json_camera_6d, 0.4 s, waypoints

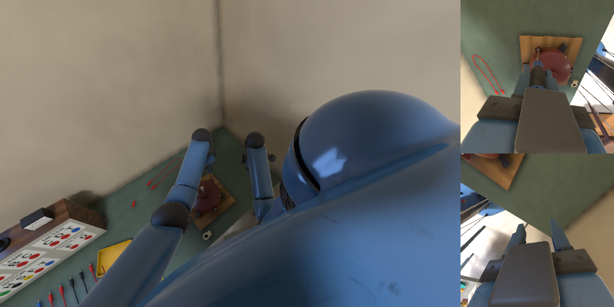R 96 78 855, 0 56 83, 4 -83 56, 52. L -110 66 852, 0 57 82, 53 70 -48, 30. Base. Camera 951, 0 -56 -83
{"right": {"position": [0.096, 0.078, 0.855], "rotation": [-0.999, -0.035, 0.024, 0.042, -0.826, 0.563], "gripper": 0.052}, "left": {"position": [-0.110, 0.066, 0.852], "rotation": [0.850, -0.432, 0.301, 0.526, 0.702, -0.480], "gripper": 0.030}, "base": [0.000, 0.000, 0.000]}

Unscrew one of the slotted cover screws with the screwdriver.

{"right": {"position": [0.096, 0.078, 0.855], "rotation": [-0.999, -0.035, 0.024, 0.042, -0.825, 0.563], "gripper": 0.052}, "left": {"position": [-0.110, 0.066, 0.850], "rotation": [0.849, -0.434, 0.301, 0.528, 0.702, -0.478], "gripper": 0.020}, "base": [0.000, 0.000, 0.000]}
